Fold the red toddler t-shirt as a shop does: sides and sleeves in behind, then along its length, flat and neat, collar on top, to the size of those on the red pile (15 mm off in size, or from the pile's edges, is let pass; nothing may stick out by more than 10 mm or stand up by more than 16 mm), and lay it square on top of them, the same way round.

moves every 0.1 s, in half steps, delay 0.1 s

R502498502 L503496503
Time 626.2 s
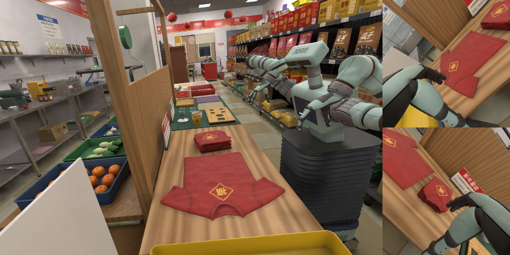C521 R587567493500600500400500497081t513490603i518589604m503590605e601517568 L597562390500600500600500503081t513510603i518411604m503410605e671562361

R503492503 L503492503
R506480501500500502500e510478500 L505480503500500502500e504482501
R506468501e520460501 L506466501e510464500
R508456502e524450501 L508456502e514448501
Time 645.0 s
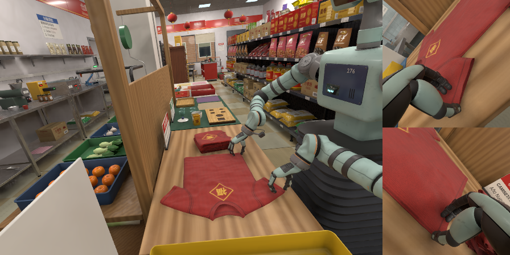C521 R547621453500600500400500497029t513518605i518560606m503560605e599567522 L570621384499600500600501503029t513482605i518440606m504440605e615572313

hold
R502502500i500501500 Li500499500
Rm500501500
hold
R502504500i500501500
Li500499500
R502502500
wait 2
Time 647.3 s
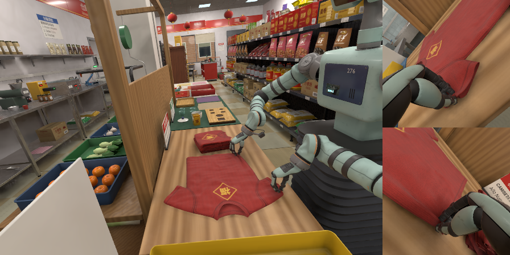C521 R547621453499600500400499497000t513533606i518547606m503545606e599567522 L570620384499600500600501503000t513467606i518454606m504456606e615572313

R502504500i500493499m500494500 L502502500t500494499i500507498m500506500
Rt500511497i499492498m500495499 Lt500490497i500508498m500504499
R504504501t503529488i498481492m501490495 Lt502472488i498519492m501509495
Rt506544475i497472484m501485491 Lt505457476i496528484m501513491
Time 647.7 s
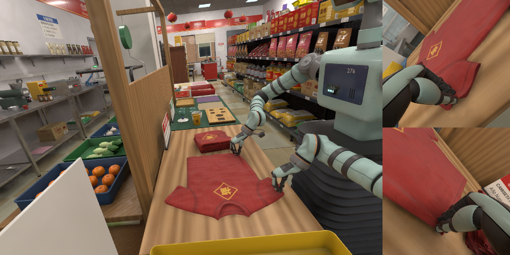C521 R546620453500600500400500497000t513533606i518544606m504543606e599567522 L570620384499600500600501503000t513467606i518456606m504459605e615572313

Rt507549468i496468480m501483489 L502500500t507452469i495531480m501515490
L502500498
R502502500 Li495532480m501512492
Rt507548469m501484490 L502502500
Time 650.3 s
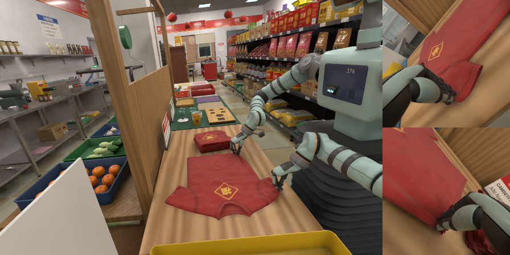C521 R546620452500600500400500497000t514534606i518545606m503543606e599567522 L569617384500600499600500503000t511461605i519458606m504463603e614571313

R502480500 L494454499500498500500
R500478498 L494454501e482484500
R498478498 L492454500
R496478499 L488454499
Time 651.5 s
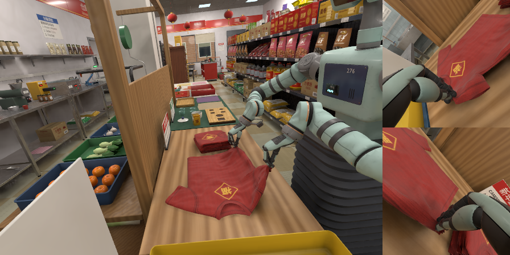C521 R544605452500600499400500496000t514534606i519545606m503543606e595561523 L558588383500600500600500504000t511451601i519461604m503460604e602560313

R498468498 L482458496t508469476i495526483
R498466498 L482456498t508471477m502514491
R498466498 L484456498t508471478
R498464498e484478498 L484456496
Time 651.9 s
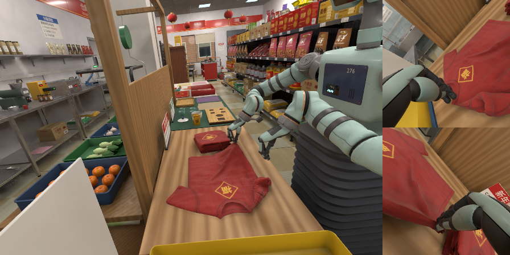C521 R543599451500600499400500496000t514534606i519545606m503543606e593559522 L555580382500600499600500504000t511448600i518463604m503460605e598553313

R498462498 L484456496t502514505i500495502m500497502
R498464498 L484460496t502516506i500495502
R501468496 L486464497t502515505
R503474497 L490472498t501513505
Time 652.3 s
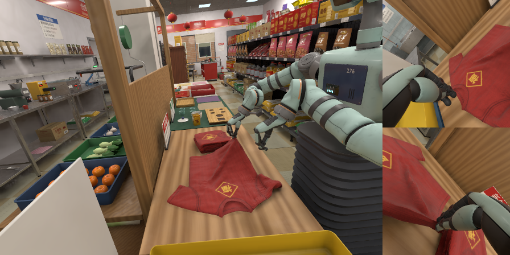C521 R542591450500600499400500496000t514534606i519545606m503543606e590554522 L550571381500600499600500504000t511451600i518458605m504466602e595547313

R502480498 L494478499t501512505i500500499m499492503
Li500500498
R502494500 L502494500t501509504i501501498m499493503
Lt500513504i501497499m499492503
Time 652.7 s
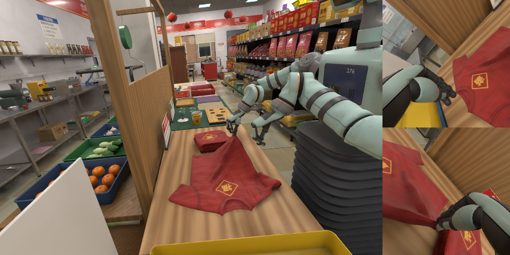C521 R542589450500600499400500496000t514534606i519545606m503543606e589553522 L549569381500600499600500504000t511451601i518461603m504465601e594546313

Lt500514504
Lt499513504i501497500
Lt499512504i501498501
Lt499510504i502500501m498494503
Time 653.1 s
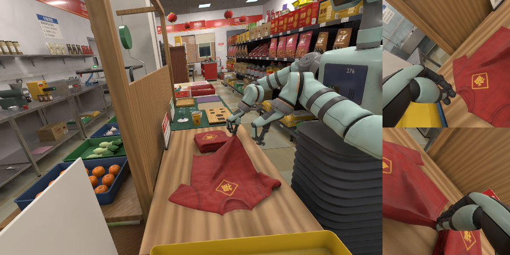C521 R542589450500600499400500496000t514534606i519545606m503543606e589553522 L549569381500600499600500504000t512451601i519461602m504464601e594545313

L500504498t498513505i502498501m498491503
L501514496t497522506i502488503m497484504
L499526494500498500500t497527505i502480502m499479503
L498536491500496500500t498524503i502480501m500481501
L496544491500496500500t500517500m501489500
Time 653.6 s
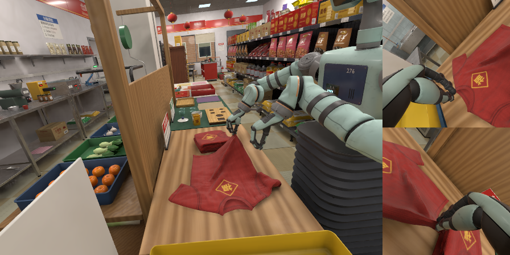C521 R542589450500600499400500496000t514534606i519545606m503543606e589553522 L549574380500600500600500505017t510474606i522445604m502444604e596550313

L496550489500496500500t501508499i500495500
L496552489i498498501
L496552491500498500500i498500501m501500501
L498552491500496500500t501501500i497500501
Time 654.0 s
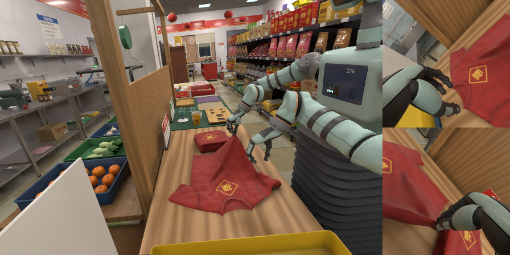C521 R542589450500600499400500496000t514534606i519545606m503543606e589553522 L547586378501600500600499508030t511481605i521439604m502439604e601557312

L498552491
L498552491500498502500
L497552493t501500499
L499552494i499501500
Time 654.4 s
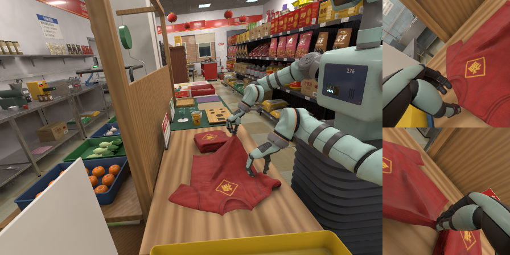C521 R542589450500600499400500496000t514534606i519545606m503543606e589553522 L546597376500600499600500509030t511482605i519439605m503439605e605562313

L499552494502498500500
L499552494
L501554496t501500500
L501548496
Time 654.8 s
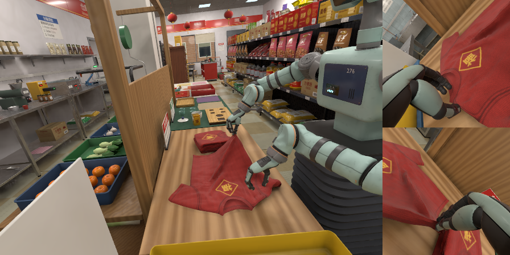C521 R542589450500600499400500496000t514534606i519545606m503543606e589553522 L546609375500600500599500510029t512482604i518440605m503439605e609567313

L501542496
L500534498
L500524498
L502512500
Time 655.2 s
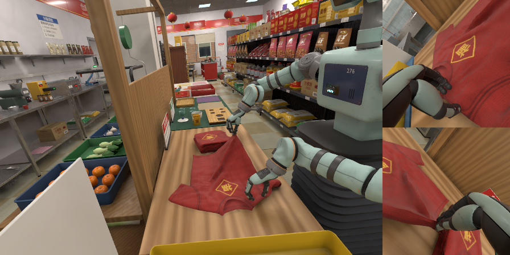C521 R542589450500600499400500496000t514534606i519545606m503543606e589553522 L545618374500600500599500510029t513482604i518440605m503439605e611570314

hold
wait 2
L502498500
L502500500
L502500500
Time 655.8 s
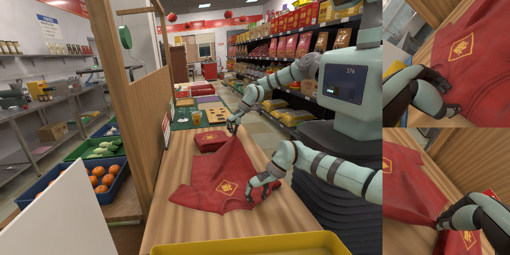C521 R542589450500600499400500496000t514534606i519545606m503543606e589553522 L545620374500600500599500510029t513482604i518440605m503439605e611571314

L502500498
L502502498
L502502500
L502504500
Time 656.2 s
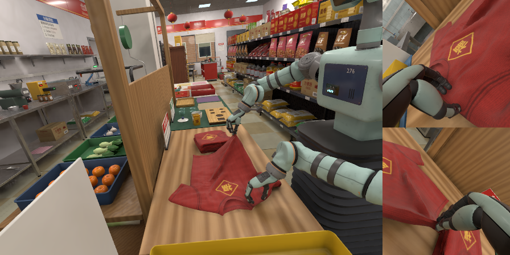C521 R542589450500600499400500496000t514534606i519545606m503543606e589553522 L545621374500600500599500510029t513482604i518440605m503440605e612571314

hold
L502502500i500499501m500500501
Lt500499500
hold
hold
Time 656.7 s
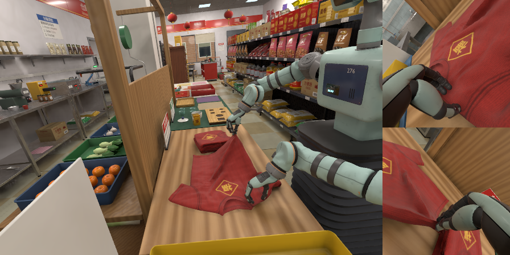C521 R542589450500600499400500496000t514534606i519545606m503543606e589553522 L545621374500600500599500510028t513482604i518441605m503440605e611571315

hold
hold
Li500498500m501499500
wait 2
Li500498500m500499501
Lt500498500i500500501m500501501
Lt500495500i500504500m500504500
Li500505500m500505500
Lt500495500i500506500m500505500
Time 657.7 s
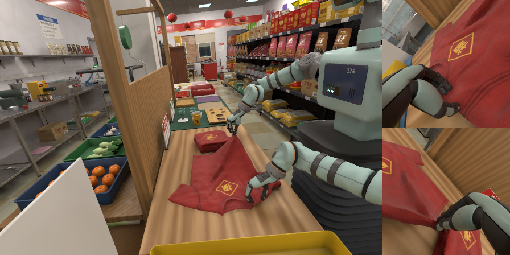C521 R542589450500600499400500496000t514534606i519545606m503543606e589553522 L545621374500600500599500510023t513478605i518443605m504443605e611571315

Ri495468480 L504502499t500496500i500505500m500505500
Lt500496500i500506500m500505500
Lt500496500i500506500m500505500
Lt500495500i500506500m500505500
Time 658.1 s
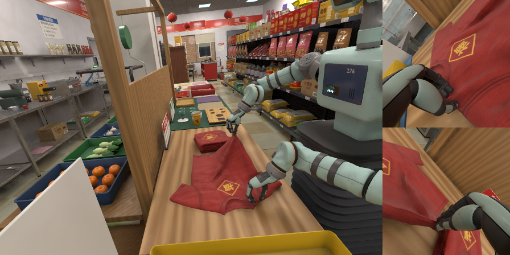C521 R542589450500600499400500496000t514534606i519545606m503543606e589553522 L545620374500600500599500510011t513473605i518450606m504450605e612571314

Lt500495500i500506500m500505500
Lt500495500i500507500m500505500
Lt500495500i500507499m500505500
Lt500494500i500508498m500505500
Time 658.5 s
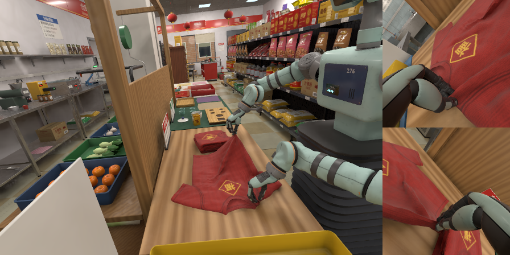C521 R542589450500600499400500496000t514534606i519545606m503543606e589553522 L545620374500600500599500511002t513470605i518455606m504455606e612571314

L502502500t500493500m500505500
Lt500498499i500503499m500506499
Lt500489496i499507497m500504498
Lt501481493i498512495m500506497
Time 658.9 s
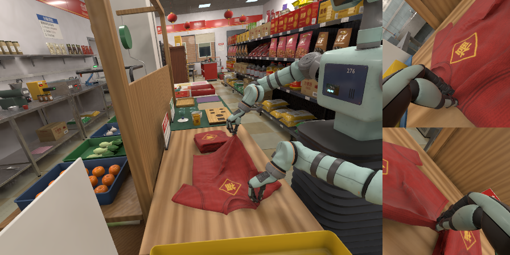C521 R542589450500600499400500496000t514534606i519545606m503543606e589553522 L545620374500600500599500510001t513471606i519456606m504457606e611571315

L504502501t502474490i497516493m500508496
Lt502474490
Li497516493
hold
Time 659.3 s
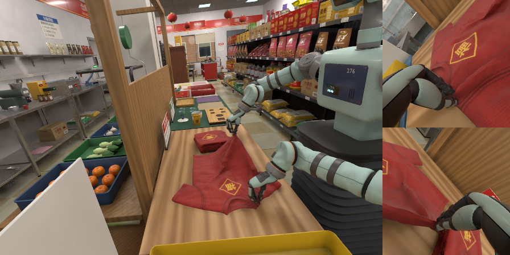C521 R542589450500600499400500496000t514534606i519545606m503543606e589553522 L545620374500600500599500510000t513470606i519458606m503457606e611571315

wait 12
L503496497
R500496498502500500500 L503486495498502500500
R502494498502502500500 L504474493
L502466492500502500500
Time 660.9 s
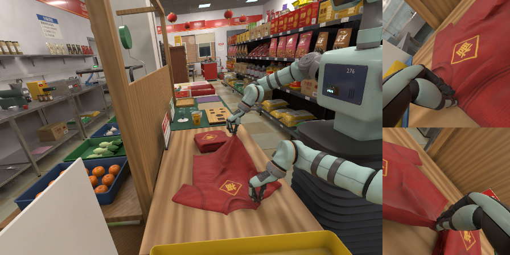C521 R542589450500600500400500497000t514534606i519545606m503543606e589553522 L545618373500600500600500510000t513470606i519458606m503457606e611570313

R504492501 L502458490
R504490501 L503456488500504500500
R504486501 L503454488
R504484499 L503454486500502500500
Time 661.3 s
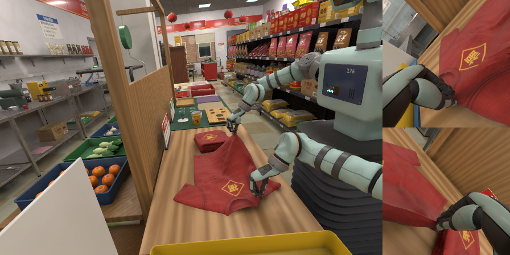C521 R542587450500600500400500497000t514534606i519545606m503543606e589552522 L546609371500600500600500507000t513470606i519458606m503457606e611565310

R504482499 L506456485500502500500
R504480499 L505456487500504500500
R506478499 L505454489
R508476502 L506454491
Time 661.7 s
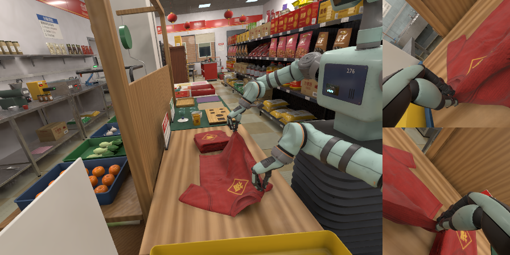C521 R543584450500600500400500497000t514534606i519545606m503543606e588550522 L546600368500600500600500505000t513470606i519458606m503457606e611560306

R508476502 L508454494500502500500e493470486
R508472500 L508454494
R509468498 L508454494
R511466498 L510454494
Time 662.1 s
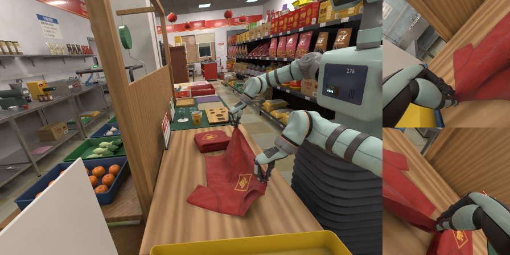C521 R544578450500600500400500497000t514534606i519545606m503543606e586547522 L548590366500600500600500504000t513470606i519458606m503457606e610554303

R512462501 L511454496500502500500
R514460501 L513456497
R513462499 L513458499
R513464499 L511462498
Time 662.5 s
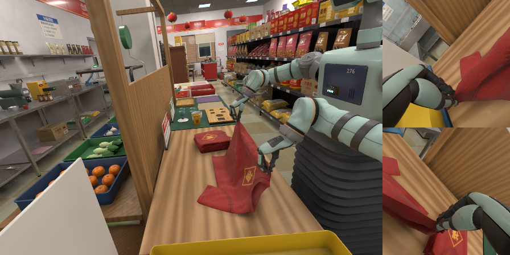C521 R547570450500600500400500497000t514534606i519545606m503543606e584541523 L550581365500600500600500504000t513470606i519458606m503457606e609548301

R510470500 L508470500
R508478502 L508478500
R506488501 L506488501
hold
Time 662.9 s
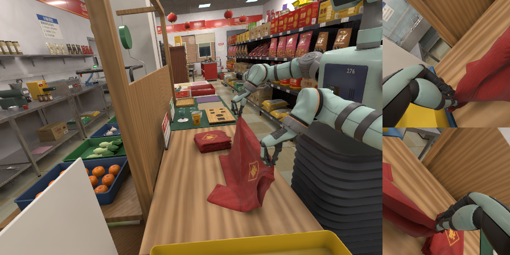C521 R548566450500600500400500497000t514534606i519545606m503543606e584537523 L551577365500600500600500504000t513470606i519458606m503457606e609545300

L502496500
L502496500
hold
hold
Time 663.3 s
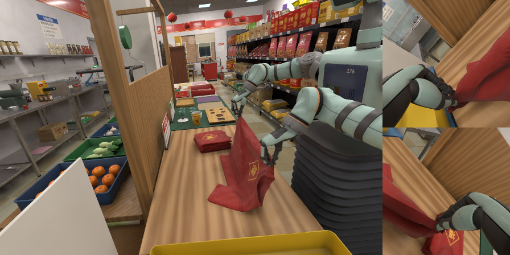C521 R548566450500600500400500497000t514534606i519545606m503543606e583537523 L551577365500600500600500504000t513470606i519458606m503457606e609545300

hold
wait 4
R506488499500500498500 L504488499
R508478500501500496500 L508478500499500496500
R512468501499500494500 L513468499499500494500
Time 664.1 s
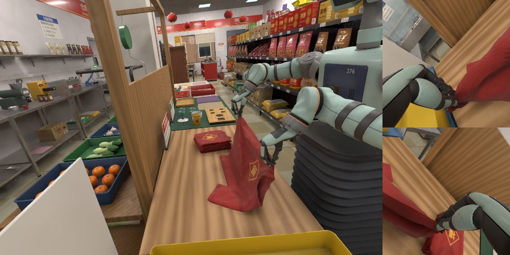C521 R549565449501600500400501497000t514534606i519545606m503543606e583535523 L551575365501600500600499504000t513470606i519458606m503457606e608543300

R515462499499500494500 L515460497499500494500
R519456498500500492500 L519452498500500492500
R521452499500500490500 L521448499500500490500
R523450499500500490500e495456497 L523448499500500490500
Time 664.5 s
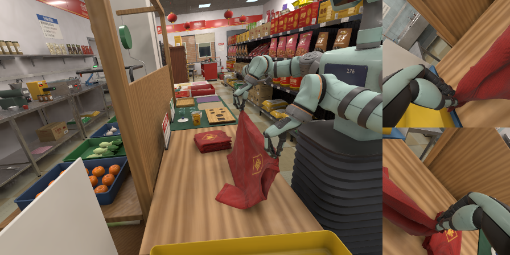C521 R552557449507600500400507497000t514534606i519545606m503543606e582525523 L555567364506600500600494504000t513470606i519458606m503457606e607534298

R523450499500500492500e497458495 L523450497500502492500
R525450498500500492500e498456498 L525452498500502492500
R527450498500500490500 L527450500500500490500
R527454500502500490500 L527452498502500490500
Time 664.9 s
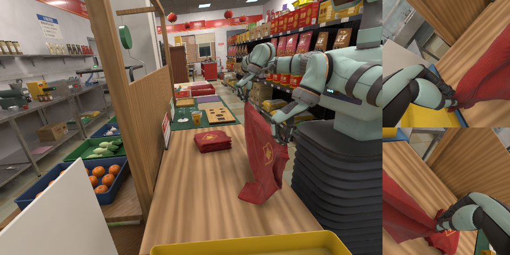C521 R557546449513599500401513497000t514534606i519545606m503543606e581515522 L560556364513599500599487503000t513470606i519458605m503457606e607524297

R527454498502500492500 L527452498502500492500
R531452499500500492500 L529452498500500492500
R531452499500500492500 L531454499500500492500
R529458498500500492500 L531458499500500492500
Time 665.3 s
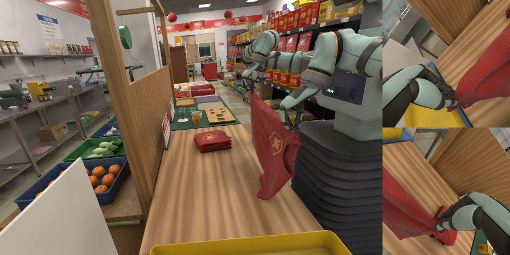C521 R563537448519598501402519497000t514534606i519545606m503543606e583504521 L566546363519598500598481503000t513470606i519458605m503457606e609514296

R527464498499500494500e505474497 L527462498499500494500
R523470499499500496500 L521470499499500494500
R518478500501500496500 L516478500
R510488500
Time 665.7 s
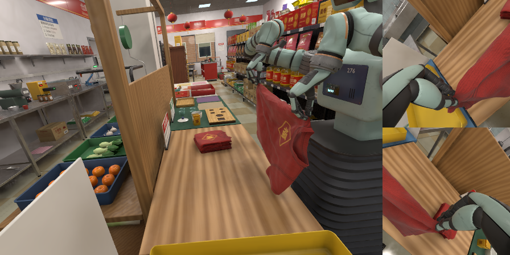C521 R568530448523597501403523497000t514534606i519545606m503543606e584498521 L571540363524597500597476503000t513470606i519458605m503457606e611509296

L504494501
Le496506501
hold
hold
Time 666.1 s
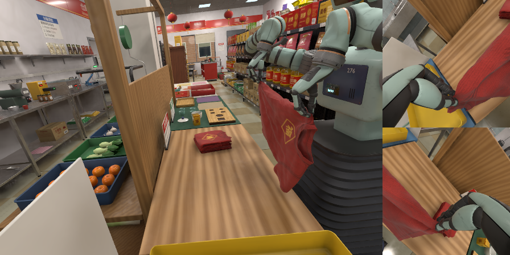C521 R569529448524597501403524497000t514534606i519545606m503543606e584498521 L572539363524597500597476503000t513470606i519458605m503457606e611509296

hold
hold
hold
L503498503
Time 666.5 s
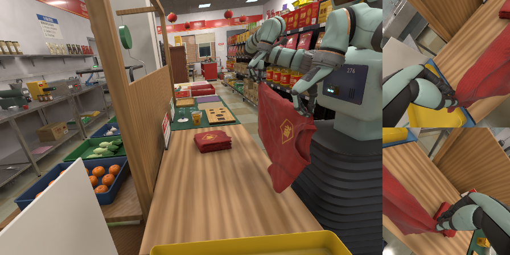C521 R569529448524597501403524497000t514534606i519545606m503543606e584498521 L572539363524597500597476503000t513470606i519458605m503457606e611509296

hold
hold
hold
hold
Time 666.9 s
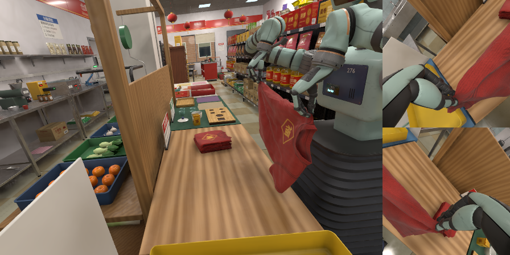C521 R569529448524597501403524497000t514535606i519545606m503543606e584498521 L572539363524597500597476503000t513470606i519458605m503457606e611509296

hold
hold
L502496500
hold
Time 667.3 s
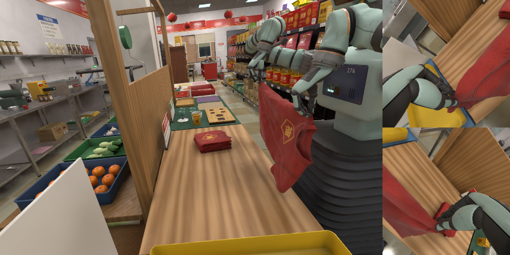C521 R569529448524597501403524497000t514535606i519545606m503543606e584498521 L572539363524597500597476503000t513470606i519458605m503457606e611509296

hold
hold
hold
R500502502 L500504502
R495510503 L496512501
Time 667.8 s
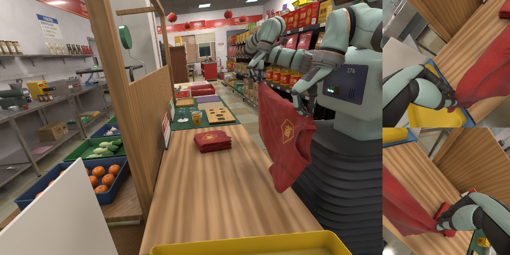C521 R569529448524597501403524497000t514535606i519545606m503543606e584498521 L572539363524597500597476503000t513470606i519458605m503457606e611509296

R489516502498498502500 L492518500502500502500
R485518501497498503500 L488522499502498502500
R481520502499500504500 L484522500
R477522501 L479522501499500504500
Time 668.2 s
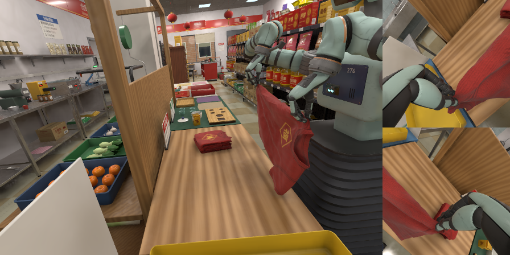C521 R566533448523597500403523496000t514535606i519545606m503543606e583503521 L569544363523597501597477503000t513470606i519458605m503457606e610513296

R471520500 L475520500
R469518501500500502500e487538493 L473518500
R469518501499500504500 L473518500502500502500
R469518499499500504500 L473518500501500504500
